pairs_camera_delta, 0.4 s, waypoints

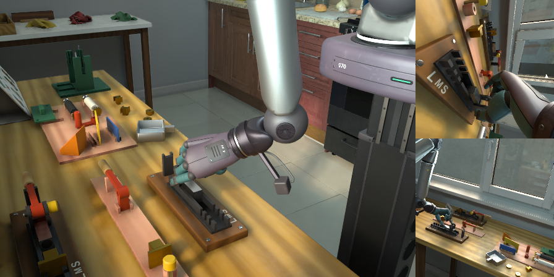R -36 80 810, -38 36 85, -87 19 -46, 37, tips 15 11 124, 15 82 126, 6 43 74, -10 41 65, -21 40 59. Camera 1331, 0 -90 -43

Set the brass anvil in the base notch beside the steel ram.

position x=+1 y=-21 z=-37 rotation rx=-19.7 ry=+10.9 rz=+9.8 thumb thumb_x=+0 thumb_y=+0 thumb_z=+0 middle middle_x=+0 middle_y=+0 middle_z=+0 ring ring_x=+0 ring_y=-1 ring_z=+1 little little_x=+0 little_y=-1 little_z=+1
